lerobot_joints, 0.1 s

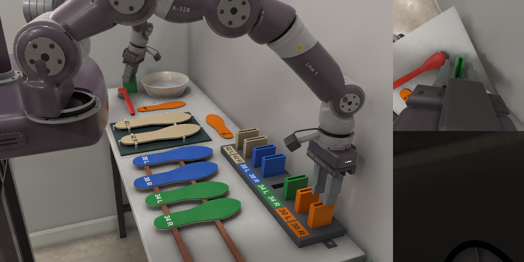R joints 15 56 31 48 0 45 -16, 555 -323 104, 0 0 -100, 0 -100 0, 30. L joints 53 70 24 38 -27 49 106, 317 662 64, -27 22 -94, 62 78 1, 38. Torso joints 804. Base. Camera 75 -867 598, 30 84 -46, 94 -33 0
{"right_j1.pos": 15.3, "right_j2.pos": 55.7, "right_j3.pos": 30.6, "right_j4.pos": 47.8, "right_j5.pos": -0.1, "right_j6.pos": 45.5, "right_j7.pos": -15.5, "right_grip.pos": 32, "left_j1.pos": 53.4, "left_j2.pos": 70.4, "left_j3.pos": 24.0, "left_j4.pos": 38.3, "left_j5.pos": -26.8, "left_j6.pos": 49.4, "left_j7.pos": 106.0, "left_grip.pos": 41, "t1.pos": 803.6, "forward.pos": 0.0, "left.pos": 0.0, "turn_left.pos": 0.0}

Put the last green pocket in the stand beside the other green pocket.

{"right_j1.pos": 15.3, "right_j2.pos": 55.7, "right_j3.pos": 30.6, "right_j4.pos": 47.8, "right_j5.pos": -0.1, "right_j6.pos": 45.5, "right_j7.pos": -15.5, "right_grip.pos": 32, "left_j1.pos": 53.4, "left_j2.pos": 70.4, "left_j3.pos": 24.0, "left_j4.pos": 38.4, "left_j5.pos": -26.9, "left_j6.pos": 49.3, "left_j7.pos": 105.7, "left_grip.pos": 16, "t1.pos": 803.6, "forward.pos": 0.0, "left.pos": -0.1, "turn_left.pos": 0.0}
